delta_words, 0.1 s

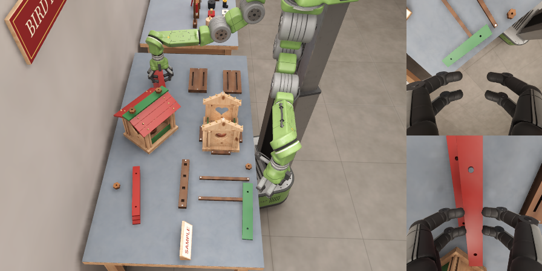R -207 1182 1320, 3 100 1, 98 -3 18, 26, tips 18 -22 129, 18 20 130, -18 20 130, -18 -22 130. L 262 1050 601, 0 100 -1, 67 1 74, 39, tips 18 28 131, 18 -27 131, -18 -27 130, -18 27 130. Base. Camera 1254, 1 78 62, 100 -1 0

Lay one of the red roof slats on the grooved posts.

R right 49 up 30 near 23 tipaway 1 cw 2 tipright 4 close 15t500505498i500492497m500491497r500510496 L right 0 close 1t500499500i500500500m500500500r500500500 B500500500
